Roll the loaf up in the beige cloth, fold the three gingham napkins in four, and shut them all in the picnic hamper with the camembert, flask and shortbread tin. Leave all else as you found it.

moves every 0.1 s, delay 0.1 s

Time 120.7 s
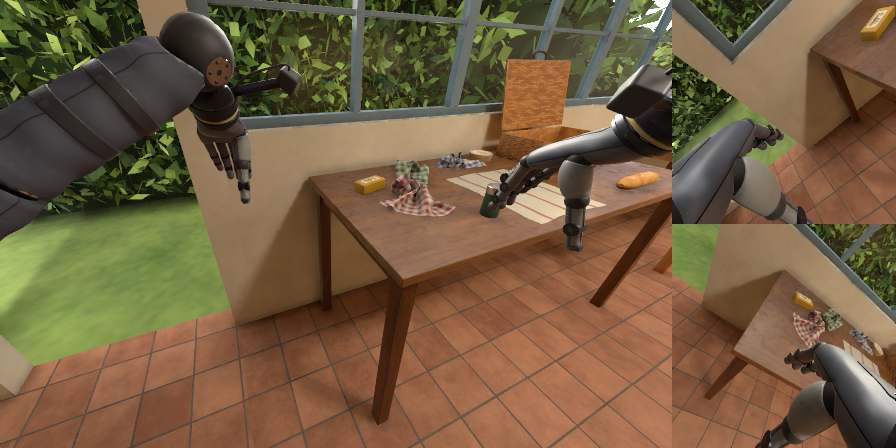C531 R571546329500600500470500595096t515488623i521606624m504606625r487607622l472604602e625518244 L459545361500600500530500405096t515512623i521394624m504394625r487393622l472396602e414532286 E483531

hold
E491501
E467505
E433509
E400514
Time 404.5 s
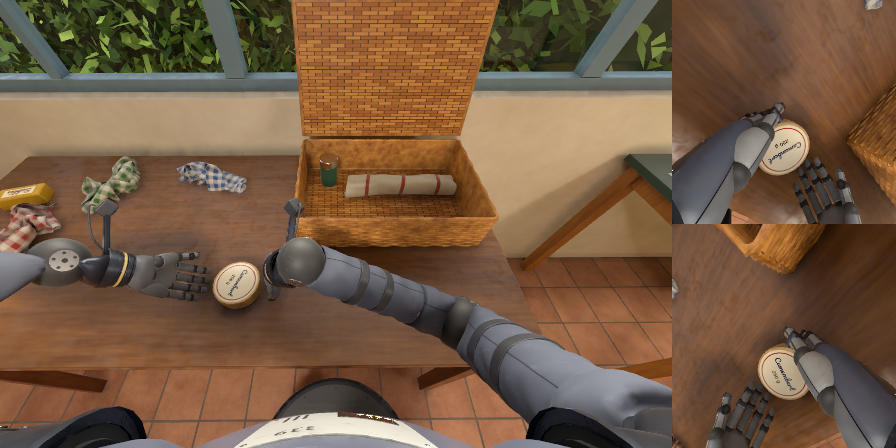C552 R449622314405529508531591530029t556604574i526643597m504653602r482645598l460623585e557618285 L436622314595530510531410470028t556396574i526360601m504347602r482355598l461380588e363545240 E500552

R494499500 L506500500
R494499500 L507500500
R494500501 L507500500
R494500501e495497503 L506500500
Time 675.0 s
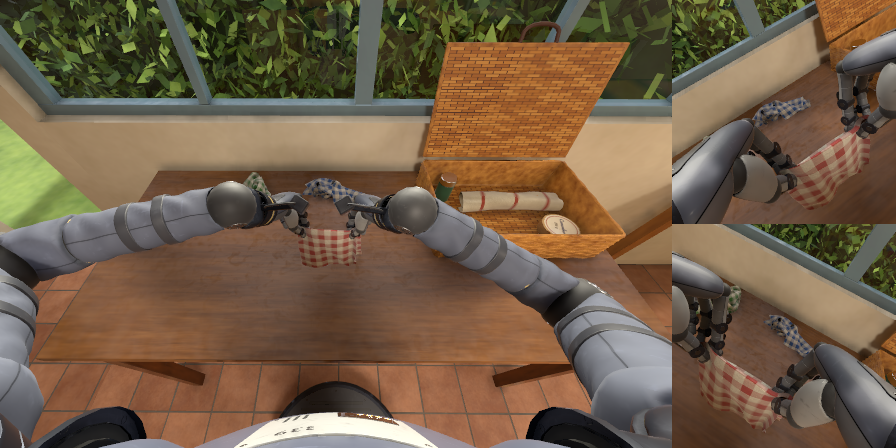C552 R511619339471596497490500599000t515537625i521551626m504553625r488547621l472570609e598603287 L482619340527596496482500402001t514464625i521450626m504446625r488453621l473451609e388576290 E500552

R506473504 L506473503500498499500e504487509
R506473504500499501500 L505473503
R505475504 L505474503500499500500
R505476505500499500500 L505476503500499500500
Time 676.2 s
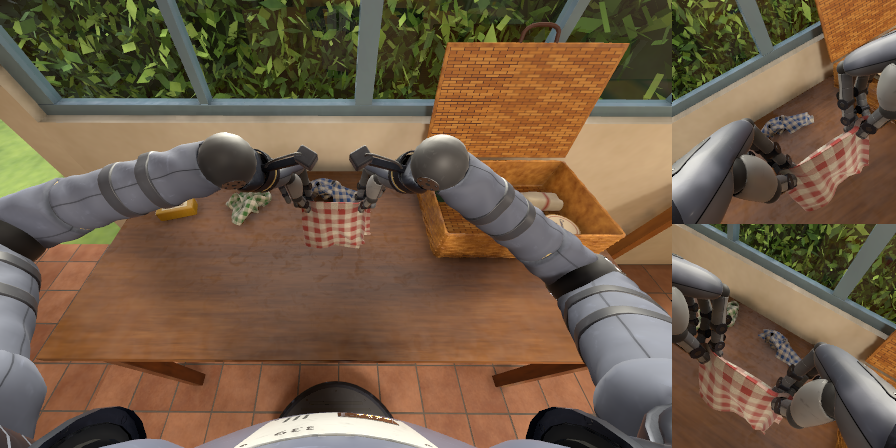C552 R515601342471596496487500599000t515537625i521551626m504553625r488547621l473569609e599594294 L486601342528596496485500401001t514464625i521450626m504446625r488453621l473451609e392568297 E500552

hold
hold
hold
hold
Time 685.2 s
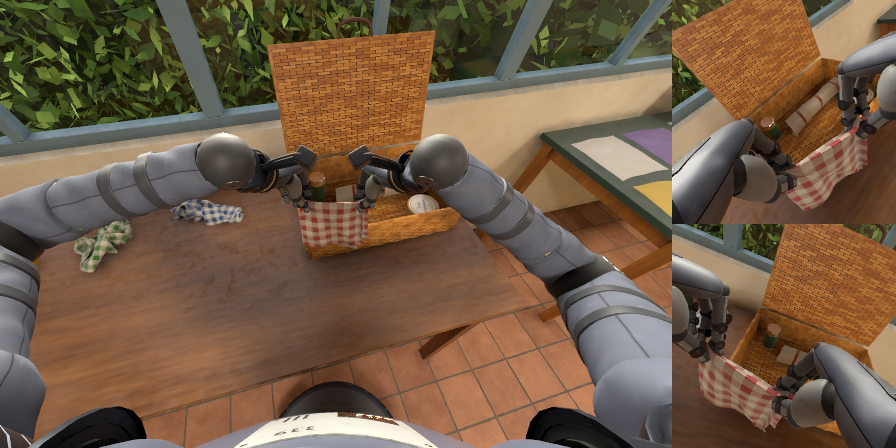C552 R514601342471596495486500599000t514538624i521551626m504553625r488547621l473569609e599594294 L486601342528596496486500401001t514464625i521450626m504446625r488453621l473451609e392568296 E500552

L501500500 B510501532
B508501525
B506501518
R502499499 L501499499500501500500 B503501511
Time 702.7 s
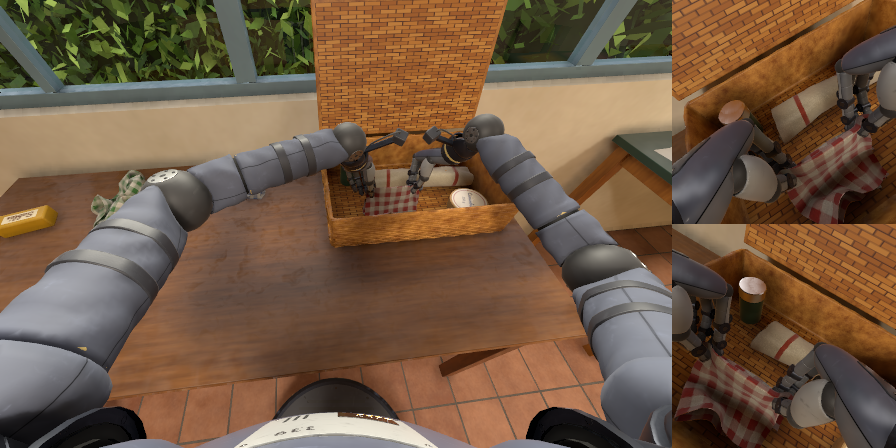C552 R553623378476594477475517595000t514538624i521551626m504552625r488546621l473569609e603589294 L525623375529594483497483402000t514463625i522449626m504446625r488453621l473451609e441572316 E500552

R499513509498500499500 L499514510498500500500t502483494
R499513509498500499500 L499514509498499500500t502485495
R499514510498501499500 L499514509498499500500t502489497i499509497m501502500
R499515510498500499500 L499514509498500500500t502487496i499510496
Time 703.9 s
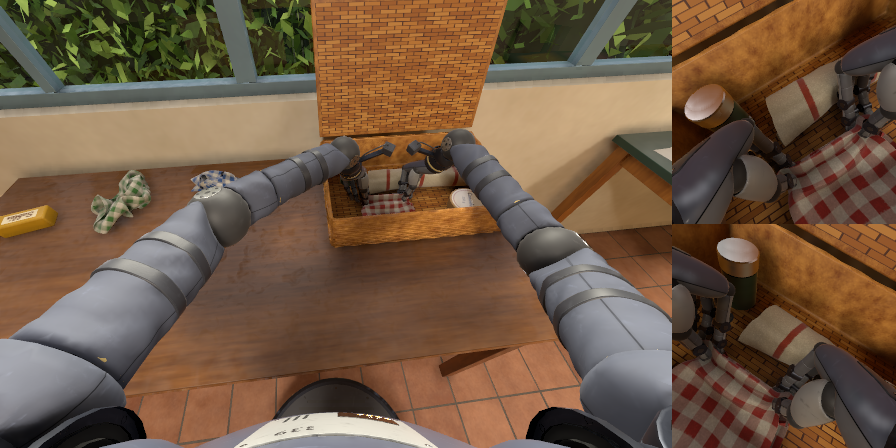C552 R552641388478592469475526593000t514538624i521551626m504552625r488546621l473569609e588589303 L524641385529592475497474403000t514463625i522450626m504446625r488453621l473451609e455578314 E500552

hold
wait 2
R500498500 L499498500
R500495500 L499495501e497494502
R500487501501500501500 L500487501501500500500
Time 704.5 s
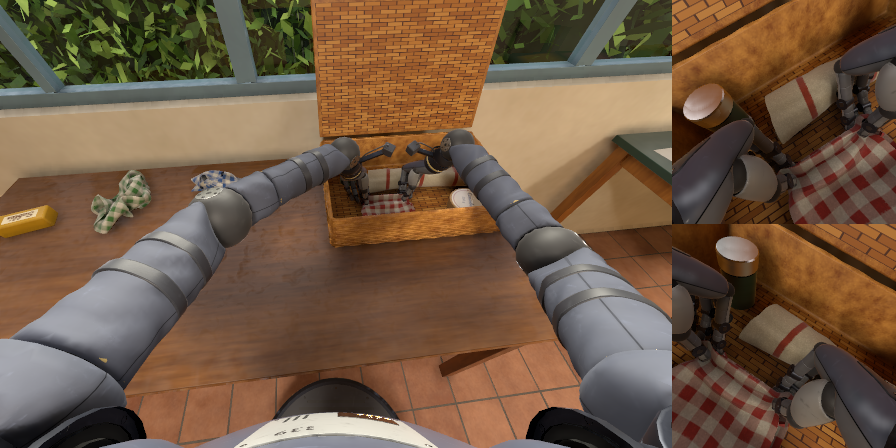C552 R552641388479593469475526594000t514538624i521551626m504552625r488546621l473569609e588589303 L524641385529592475497474403000t514463625i521450626m504446625r488453621l473451609e456578314 E500552

R500479502502500501500 L500480501502500500500
R500474501502500501500 L500474501503500500500
R499472501503500501500 L499472502503500500500
R500471502503500501500 L499471502503500500500
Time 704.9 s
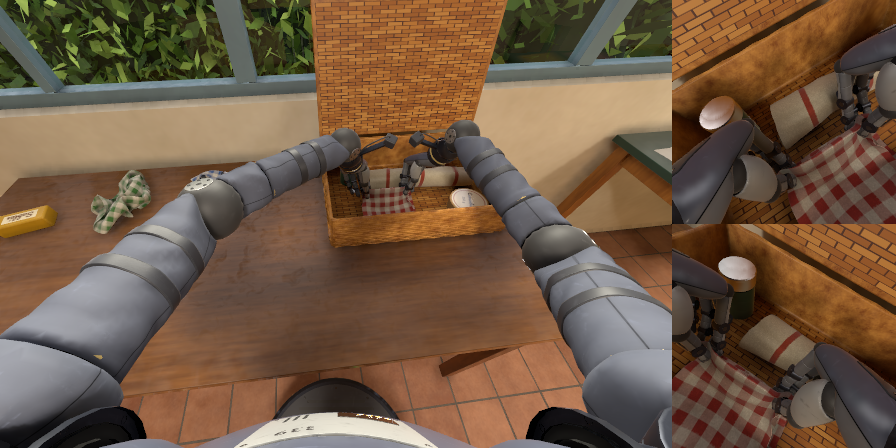C552 R552634388478593471475523594000t514538624i521551626m504552625r488546621l473569609e590588303 L524634385529593477498477403000t514463625i521450626m504446625r488453621l473451609e452574315 E500552

R500472502503500501500 L500472502503500500500
R499472503503500501500 L499472503503500500500
R500472504504500501500e506489503 L499472504504500500500
R500472506505500501500 L499472506505500500500
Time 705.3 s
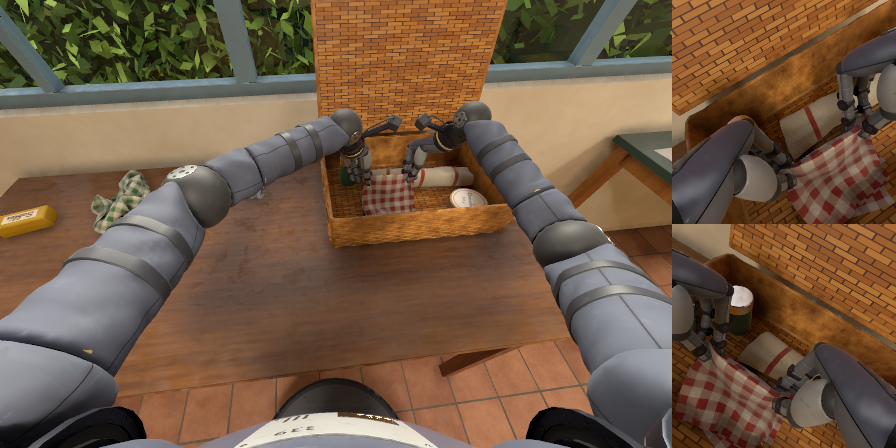C552 R552623389476594475475519595000t514538624i521551626m504552625r488546621l473569609e593585303 L524623386529594481498481402000t514463625i521450626m504446625r488453621l473451609e449569317 E500552

R499474508506500502500 L499473507506500500500e495485503
R499473509507500502500 L499474509507500500500e494484502
R499474509506500502500 L499474509507501500500
R499475510506500502500 L498475510506501500500
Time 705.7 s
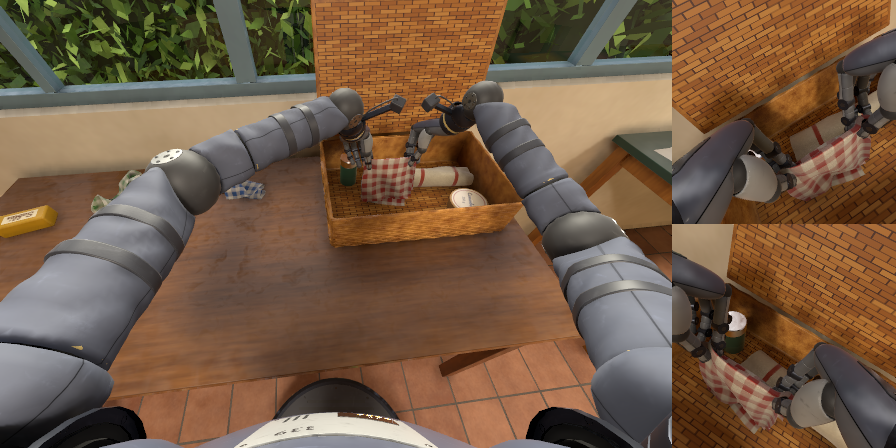C552 R551610393474595484475509596000t514538624i521551626m504552625r488546621l473569609e595581304 L523610390529595490498491400000t514463625i521450626m504446625r488453621l473451609e447563318 E500552

R498477512506500501500 L498476512506500500500
R498482515504500501500 L498482515504500499500
R498488517502500501500 L498489516502500499500
R499495513501500500500 L498495513501500500500
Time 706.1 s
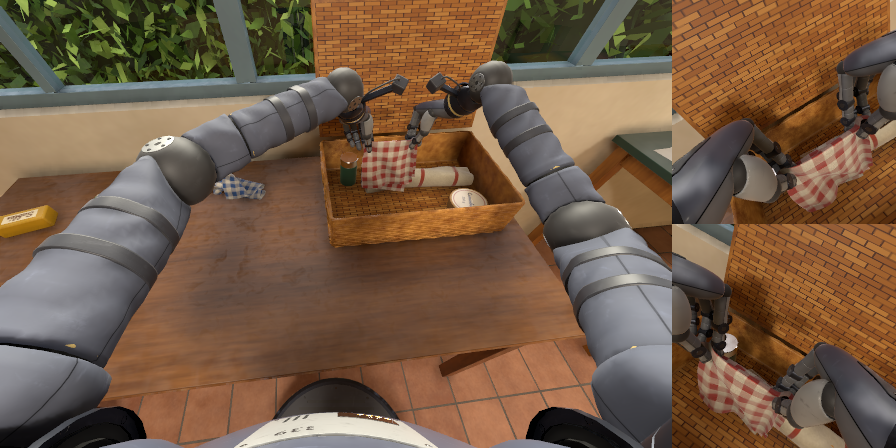C552 R551600399472596492475501597000t514538624i521551626m504552625r488546621l473569609e593577307 L523600396529596498497499400000t514463625i521450626m504446625r488453621l473451609e447559318 E500552

R499498507 L499497508
hold
R500499500
hold
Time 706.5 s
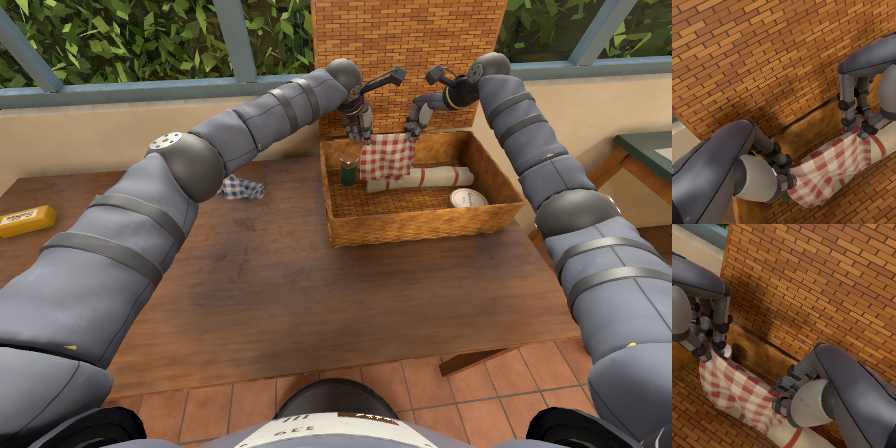C552 R550599402472596492475501597000t514538624i521551626m504552625r488546621l473569609e590574309 L522599399529596499497499400000t514463625i521450626m504446625r488453621l473451609e450558318 E500552

hold
hold
hold
hold
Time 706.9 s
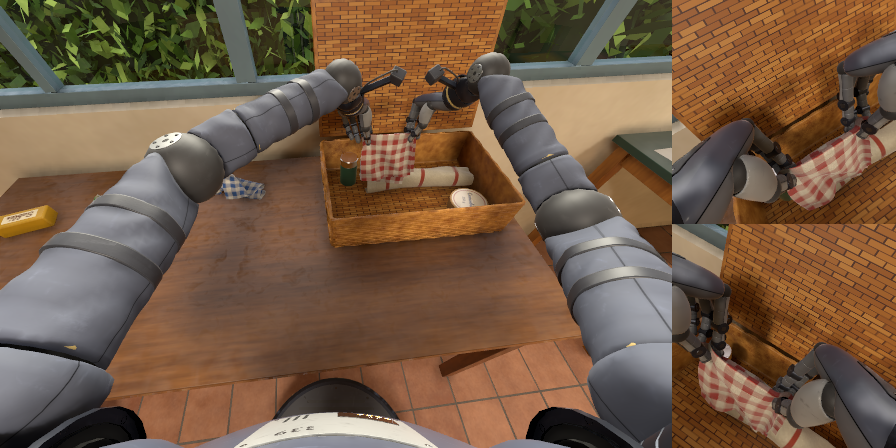C552 R550599403472596492475500597000t514538624i521551626m504552625r488546621l473569609e590574309 L522599399529596499497500400000t514463625i521450626m504446625r488453621l473451609e450558318 E500552

R500500499 L500501499
R500502498 L500503498
R501506496 L500506495
R501509493 L501509493
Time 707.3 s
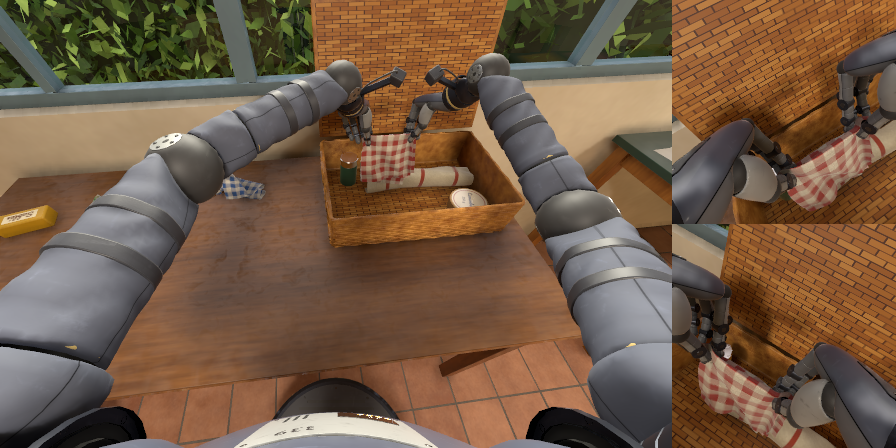C552 R550599402472596492475500597000t514538624i521551626m504552625r488546621l473569609e590575309 L522600399529596499497500400000t514463625i521450626m504446625r488453621l473451609e450558318 E500552

R501512491 L501512491
R502514490 L501513491
R501514490 L500514491
R501513490 L501514490
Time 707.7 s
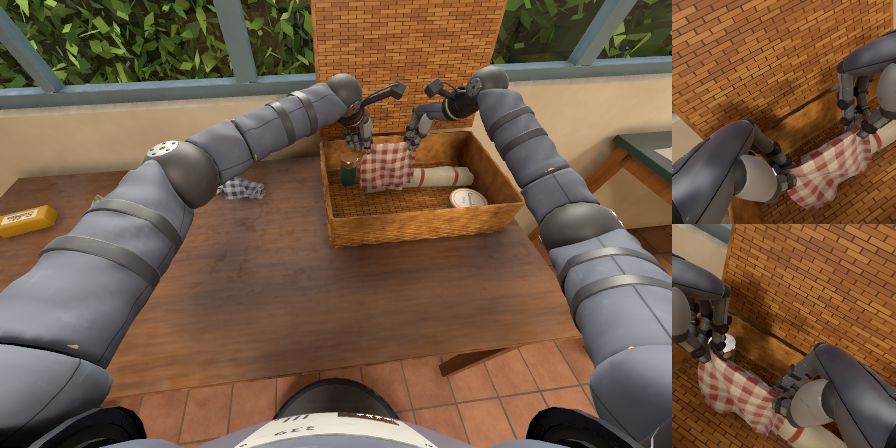C552 R550603399472596493475500597000t514538624i521551626m504552625r488546621l473569609e593579306 L523604396529596499497500400000t514463625i521450626m504446625r488453621l473451609e447561318 E500552

R501513490 L501513490
R501513490 L501513490
R502513490 L501513490e493503499
R502514490 L501513490e494504499
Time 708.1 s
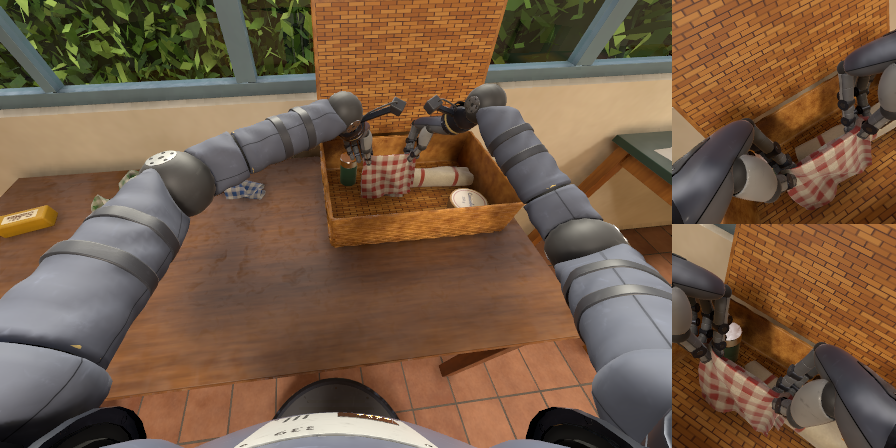C552 R551609395472596493475500597000t514538624i521551626m504552625r488546621l473569609e596584302 L523610392529596499497500400000t514463625i521450626m504446625r488453621l473451609e444565317 E500552

R501513490 L501513490
R501513489 L501513489
R501512489 L500513489
R501512490 L501513489
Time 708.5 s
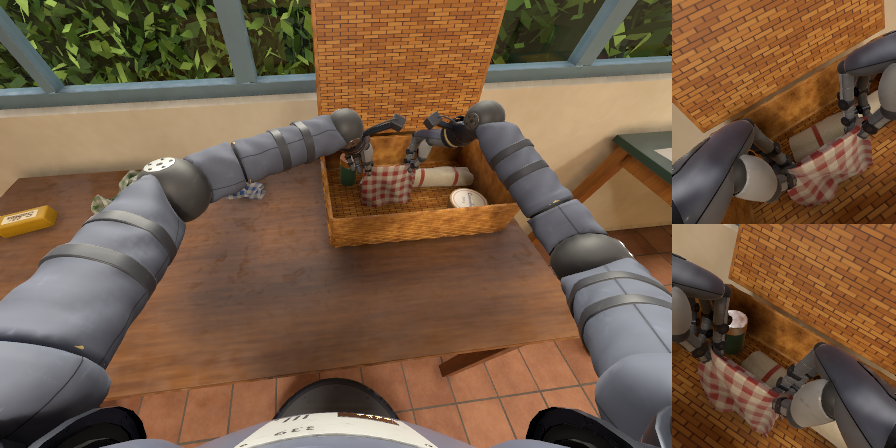C552 R552616390472596493475500597000t514538624i521551626m504552625r488546621l473569609e599588298 L524616387529596499497500400000t514463625i521450626m504446625r488453621l473451609e442568317 E500552

R502513490 L501513489
R502513490 L501513490
R501513489e508505491 L501512490
R501513489 L501513490
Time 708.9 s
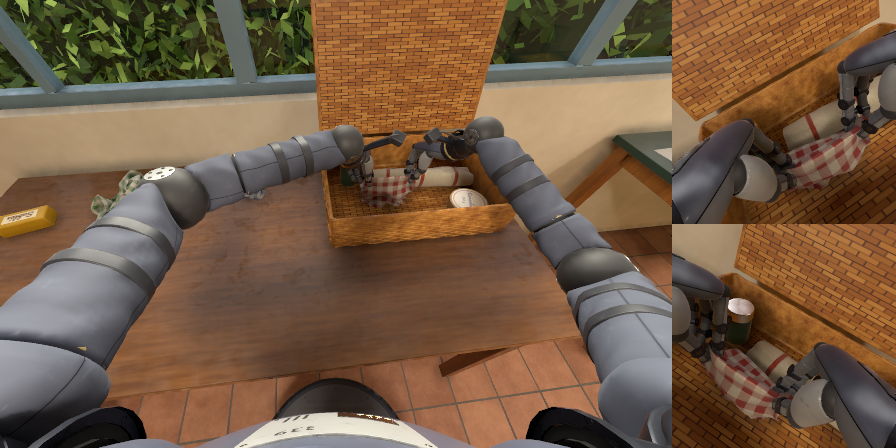C552 R552622386472596493475500597000t514538624i521551626m504552625r488546621l473569609e602591294 L524622383529596499497500400000t514463625i521450626m504446625r488453621l473451609e440571316 E500552

R501513489 L501513489
R501513490 L501513489
R502513490499499500500 L501513489
R501513490 L500513490499500500500e498504499
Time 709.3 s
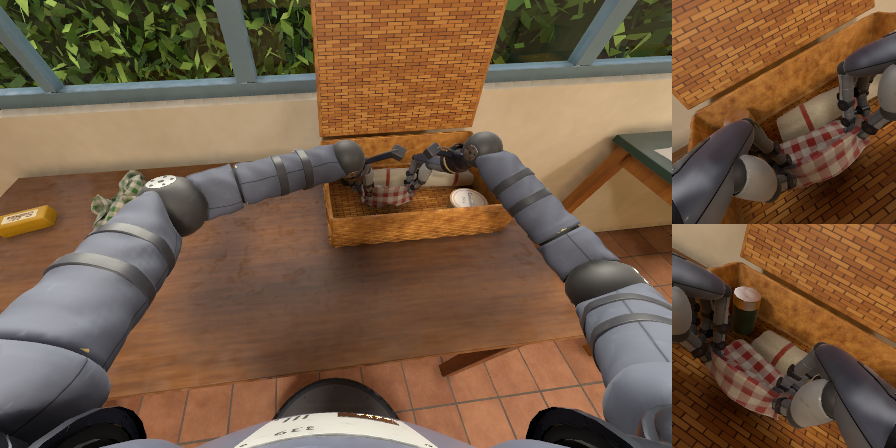C552 R553627381472596493475500597000t514538624i521551626m504552625r488546621l473569609e605594289 L525627378529596499497500400000t514463625i521450626m504446625r488453621l473451609e439575315 E500552

R501513490 L500513490
R501513489499500500500 L501513490
R502513489 L501513490499500500500
R502513490 L501513490
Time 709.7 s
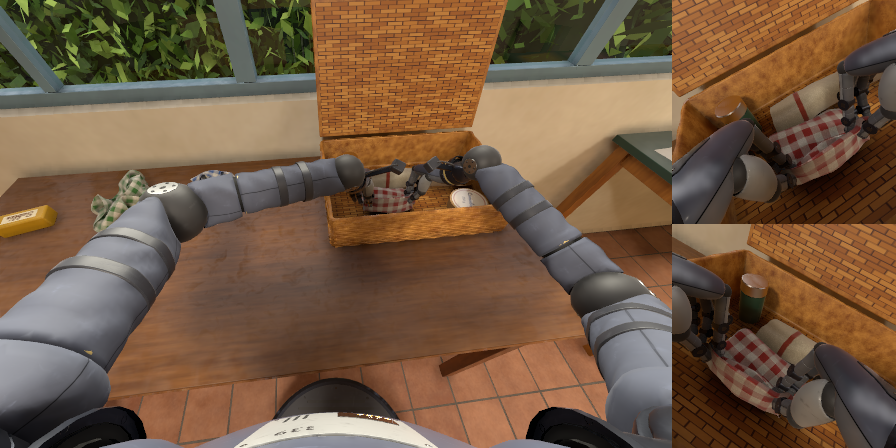C552 R553633377472596491474501597000t514538624i521551626m504552625r488546621l473569609e607596286 L525633374529596498497499400000t514463625i521450626m504446625r488453621l473451609e438577314 E500552

R501513491499500500500 L500513491
R501514491 L500514491499500500500
R501513492499500499500 L501513492
R501512493 L501511493499500500500
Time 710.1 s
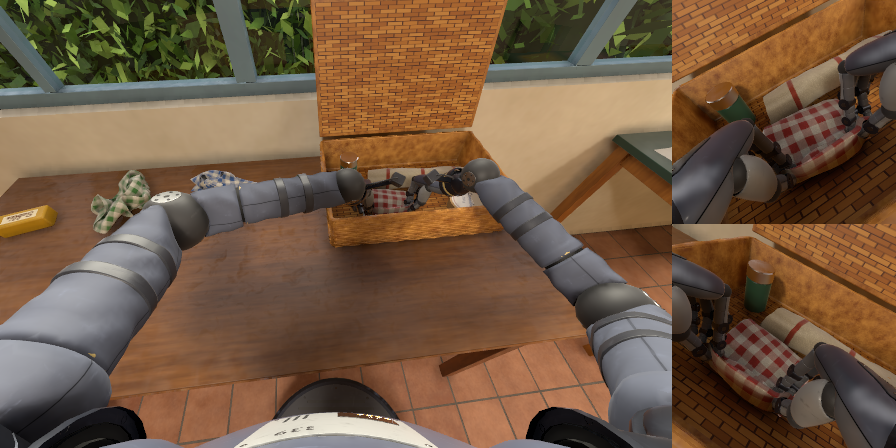C552 R554639373472596490474503597000t514538624i521551626m504552625r488546621l473569609e608598282 L526639370529596497498497400000t514463625i521449626m504446625r488453621l473451609e438581313 E500552

R501507495499500500500 L500508494
R501505497 L500505497
hold
Lt502486496i499509497m500502499
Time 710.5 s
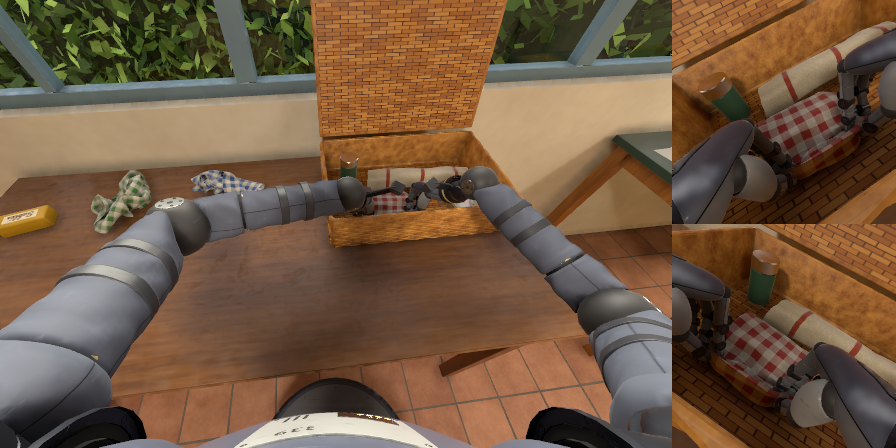C552 R554642371473596489474504597000t514538624i521551626m504553625r488546621l473569609e609599281 L526642368529596496498497400000t514463625i521450626m504446625r488453621l473451609e438583312 E500552

L499501500t502484495i499510496m500503499
Lt502483494i498511496
Lt502481493m500504498
Lt503479492i498512495
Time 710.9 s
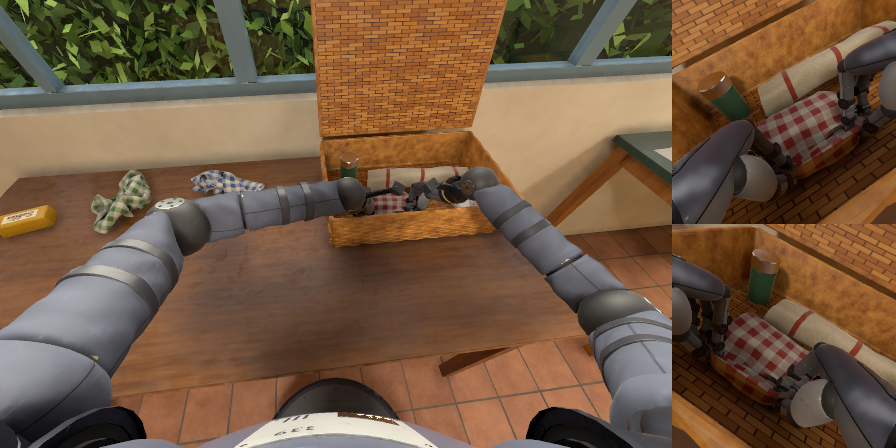C552 R554642371473596489474504597000t514538624i521551626m504553625r488546621l473569609e609599281 L526642368529596496498497400000t514463625i522450625m504447625r488453621l473451609e438583312 E500552

Lt503479492
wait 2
R501500500 L500499501
R501498500 L500496500
R500491500 L500489500499500500500e498491503
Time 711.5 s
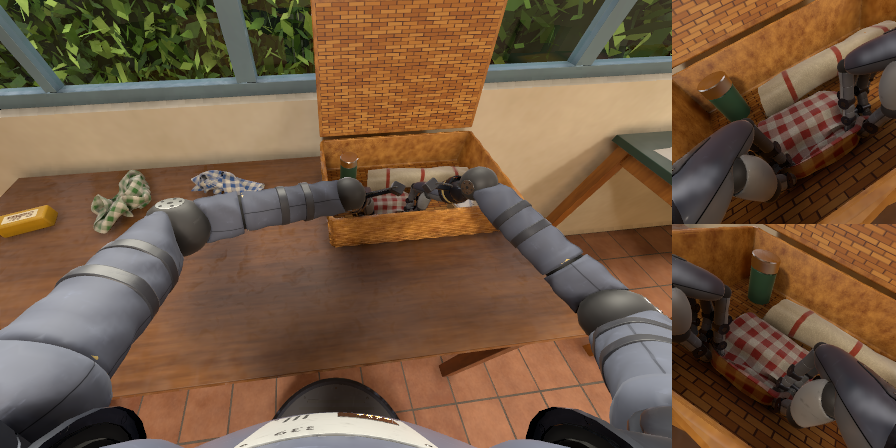C552 R554642371473596489474504597000t514538624i521551626m504553625r488546621l473569609e609599281 L526642368529596496498497400000t514462625i522449626m504447625r488453621l473451609e438583312 E500552

R500483500499500500500 L500483500t503482494i498512495
R500477499 L500478499499500500500t502484495m500503499
R500476499499500499500 L500476499t502489497i499509497m500501500
R500475499 L500475499499500500500
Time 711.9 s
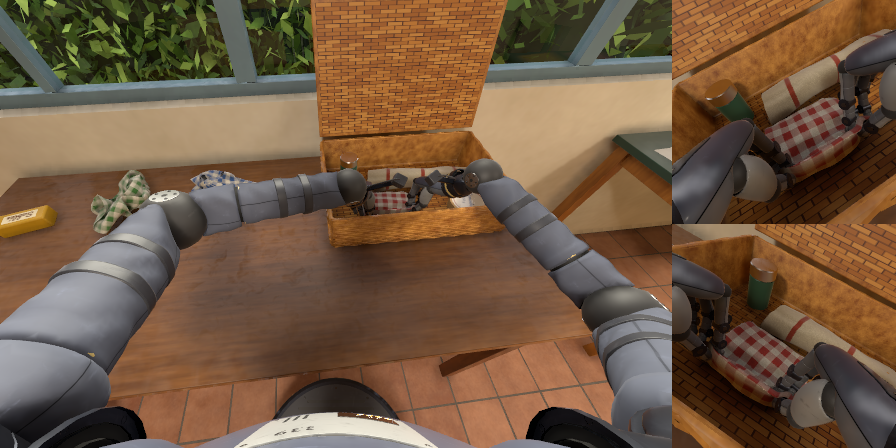C552 R554636370473595488474505597000t514538624i521551626m504552625r488546621l473569609e610597281 L526636367529596495498495400000t513462625i520449626m504446625r488453621l473451609e437579313 E500552

R500475500499500500500 L500476499498500500500
R500476499498500500500 L500476499
R501476498 L500476498e498485504
R501476496 L500476496
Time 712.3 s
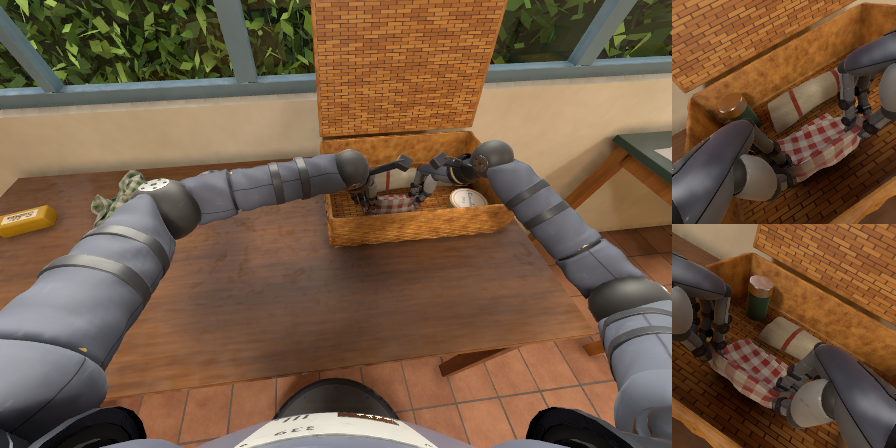C552 R554627370473595487475506597000t514538624i521551626m504552625r488546621l473569609e611593284 L526627367529595493498494400000t514463625i521449626m504446625r488453621l473451609e436575315 E500552

R500476494 L500477494499501500500
R500477493 L501477493
R501478492 L501477492
R501479491 L501479490
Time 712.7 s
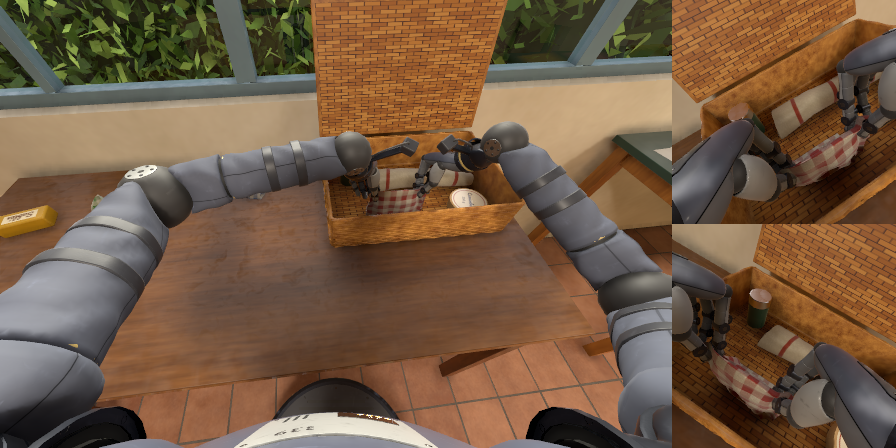C552 R554615368474596486475507596000t514538624i521551626m504552625r488546621l473569609e613590284 L526616365529595492497493400000t514463625i521449626m504446625r488453621l473451609e435569316 E500552

R501482489 L501483488
R501488485 L502488486
R502495484 L502494484e499494501
R502499488 L501498488e500495501
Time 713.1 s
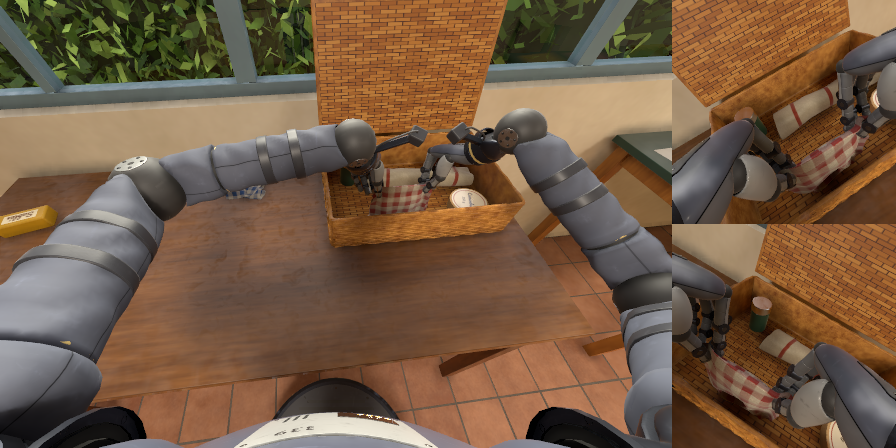C552 R555608363474596486475507597000t514538624i521551626m504552625r488546621l473569609e616587283 L527608360529595492497493400000t514463625i521449626m504446625r488453621l473451609e434566316 E500552

R501499493 L500499494e499499500
L500500498
hold
hold
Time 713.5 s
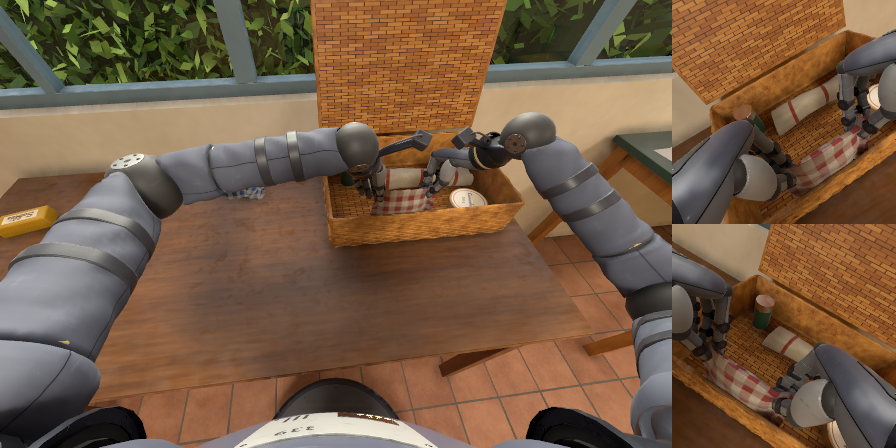C552 R555608359474596486475507596000t514538624i521551626m504552625r488546621l473569609e618587280 L527608356529595492497493400000t514463625i521449626m504446625r488453621l473451609e433565317 E500552

hold
hold
hold
R500503500499500500500 L499503500
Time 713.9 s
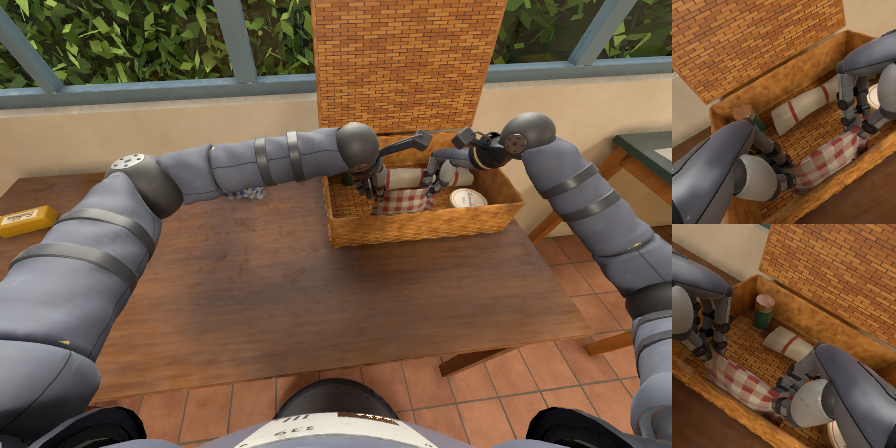C552 R555608359474595486475507596000t514538624i521551626m504552625r488546621l473569609e618587280 L527608356529595492497493400000t514463625i521449626m504446625r488453621l473451609e433565317 E500552

R500507500 L499507500499500500500
R500512500499500500500 L500512500
R500514500498500499500 L500514500498500500500
R500515501498500499500 L500515501
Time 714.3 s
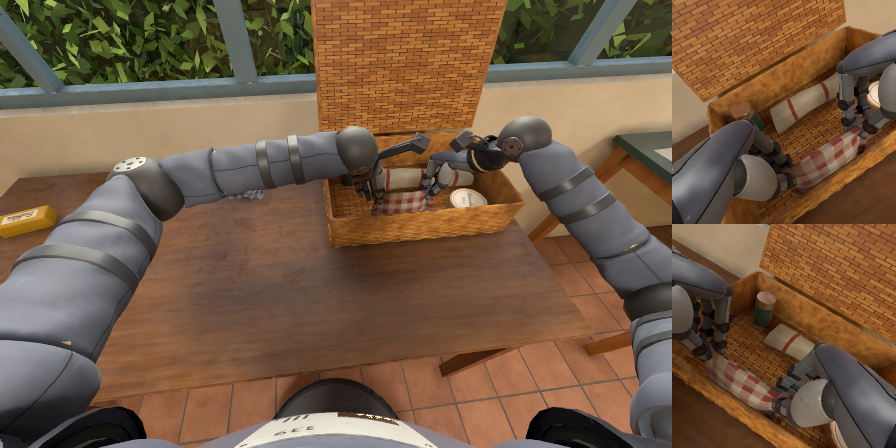C552 R555610359474595485475508596000t514538624i521551626m504552625r488546621l473569609e618588280 L527610356529595491497492400000t514463625i521449626m504446625r488453621l473451609e433567316 E500552

R500514503498500499500 L499515502498500500500
R499513506497500499500 L499513505497499500500
R499511510497500499500 L499511509496500500500
R499510512497500499500 L499510512496500500500
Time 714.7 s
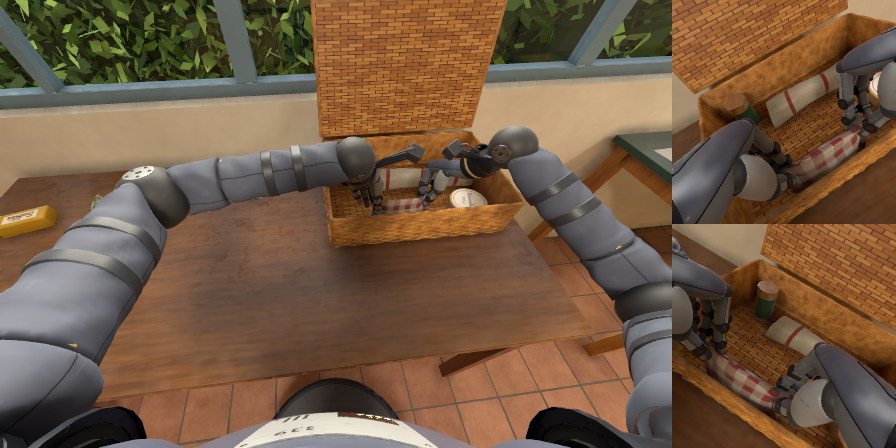C552 R555617360475595481475512596000t514538624i521551626m504552625r488546621l473569609e616590281 L527617357529595488498488401000t514463625i521449626m504446625r488453621l473451609e434570316 E500552

R499510512496500499500 L498511512496500500500
R499511511497500499500 L498510512497500500500
R499510512498500499500 L498510512497500500500
R499510512498500499500 L498510512
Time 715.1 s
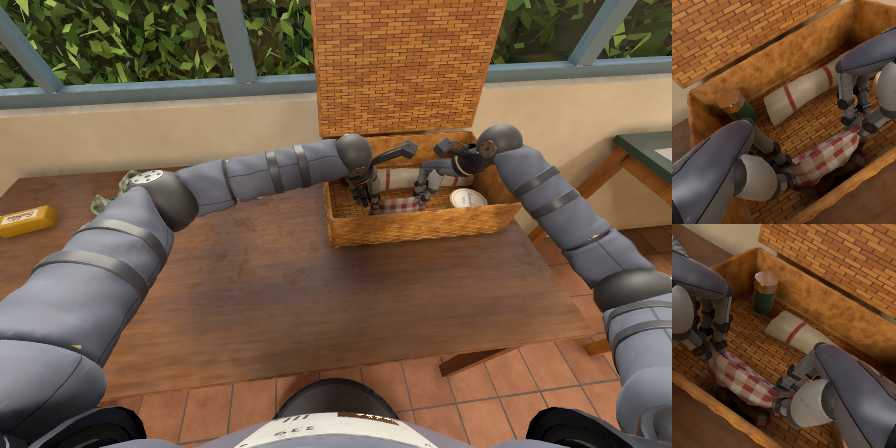C552 R555621365476594476475517595000t514538624i521551626m504552625r488546621l473569609e611591286 L527621362529594483497483402000t514463625i521449626m504446625r488453621l473451609e436572316 E500552

R499510512498500499500 L498510512498500500500t502487496i499510497m501502499
R498510512498501500500 L498510512t502485495i499510496m501503499
R498509512498500500500 L498509512498500500500t502483494i499511495m500503498
R499509512499500499500 L498509512t503481493i498512495m500504498
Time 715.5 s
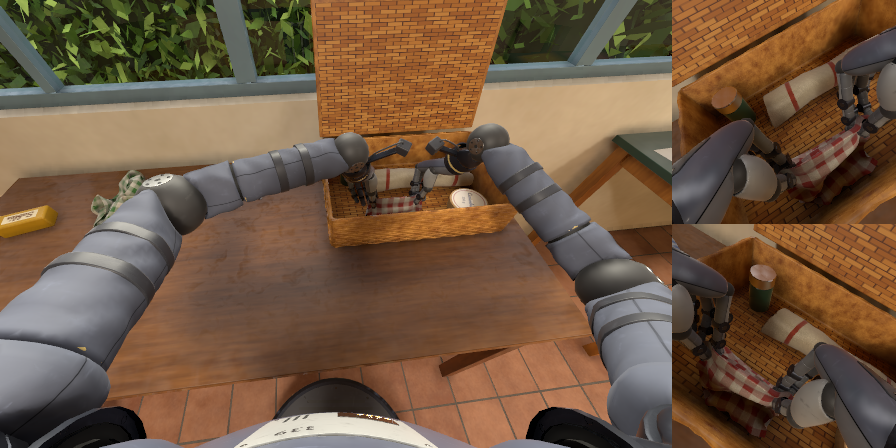C552 R554626370477593473475521595000t514538624i521551626m504552625r488546621l473569609e606591290 L526626367529594479497479402000t514463625i522450626m504446625r488453621l473451609e439574315 E500552

R499508512499500499500 L499509513499500500500t502482494i498510496e508499501
R499508513e491496510 L498508513499500500500t503480493i498511496
R499507514499500500500 L498506514t503479492i499512495
R499506514 L498507514499499500500t504478492
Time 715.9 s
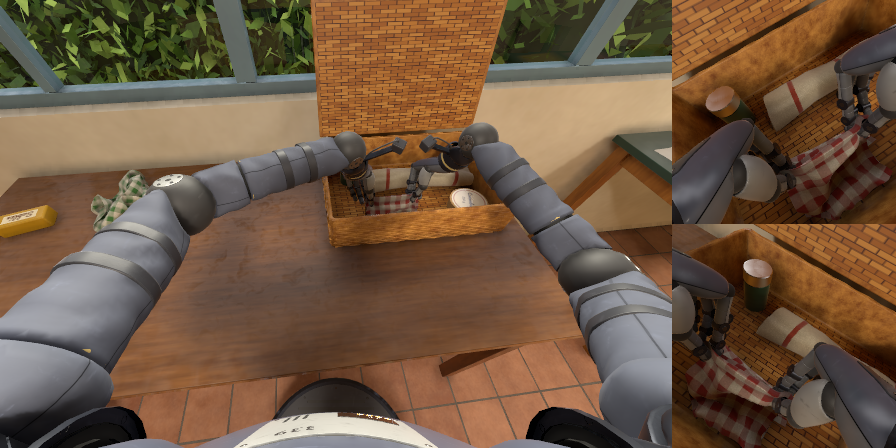C552 R553629376478593471475523594000t514538624i521551626m504552625r488546621l473569609e602590294 L525629373529593477497477403000t513463625i521450625m504447625r488453621l473451609e443574316 E500552

R498507514499500499500 L497507514499499501500
R498507514 L498506514499500500500
R498506514499500499500 L498506514499500500500
R499506514 L498506514
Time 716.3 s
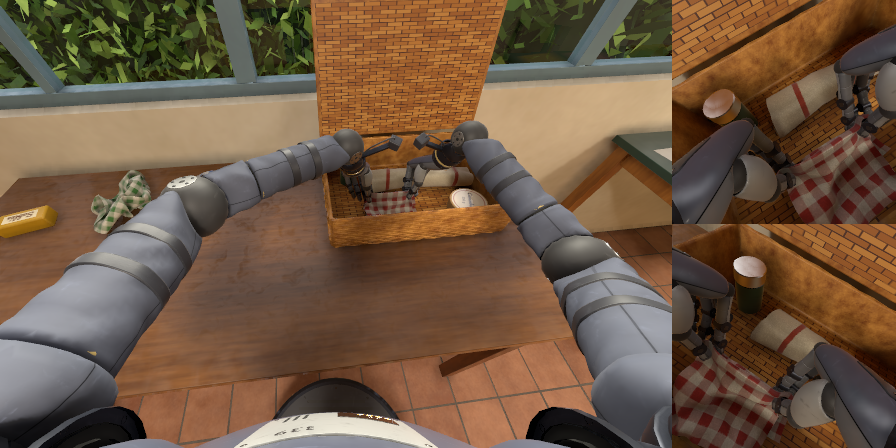C552 R553632381478593469475525594000t514538624i521551626m504552625r488546621l473569609e596589299 L525632378528593476498475403000t513462625i521449626m504446625r488453621l473451609e448574315 E500552

R499504514 L498505514t503482493i499513495
R499504514 L498504514500500500500t503484495i499512496m500503499
R498503515500500500500 L498503515t503482494i499513495
R498503515 L498502516t503480493i499513495
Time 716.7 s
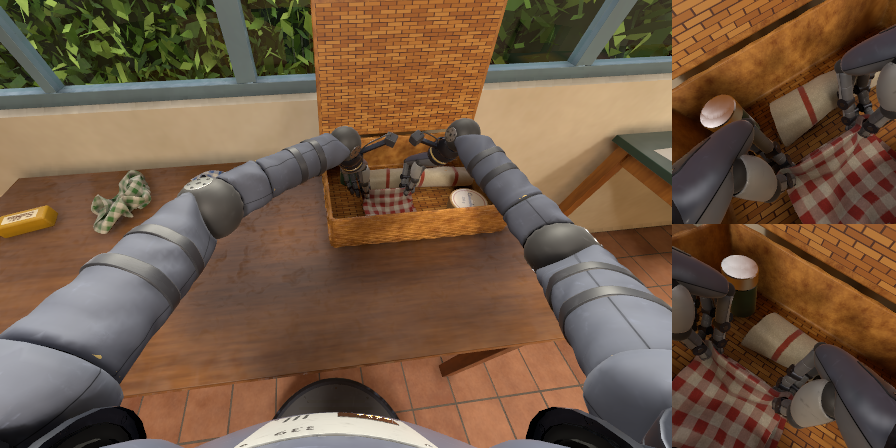C552 R552635388478592469475526593000t514538624i521551626m504552625r488546621l473569609e589587304 L524635385528592474498474403000t513463625i521449626m504447625r488453621l473451609e454575315 E500552

R499501515 L498502515t503478492m501504498
R499501513 L499501512
R499502509l499500500 L499501509
Lt503481493i499512495m500503498
